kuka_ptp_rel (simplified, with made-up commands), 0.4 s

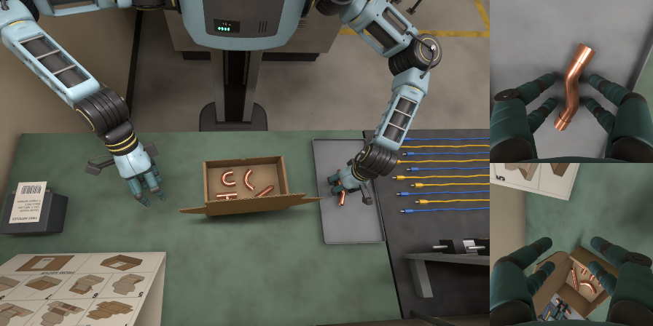R joints 121 66 -122 116 -97 52 31, 536 -231 197, 51 21 -84, -78 -32 -55, 46, tips 19 -31 131, 19 32 131, -19 31 131, -19 -31 131. L joints 59 60 -71 93 -109 78 -51, 504 333 21, 9 1 -100, 13 -99 0, 40, tips 19 28 131, 19 -28 131, -19 -27 131, -19 27 131. Torso joints 719. Base. Camera 667 -48 795, -31 7 -95, 4 100 6

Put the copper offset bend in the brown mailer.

R: GRIP(47.0)
L: GRIP(27.2)
L: SET_thumb({thumb_x 0.0, thumb_y -6.5, thumb_z -0.1})
L: SET_index({index_x 0.0, index_y 8.3, index_z -0.1})
L: SET_middle({middle_x 0.0, middle_y 7.1, middle_z -0.2})
L: SET_ring({ring_x 0.0, ring_y -9.1, ring_z 0.0})
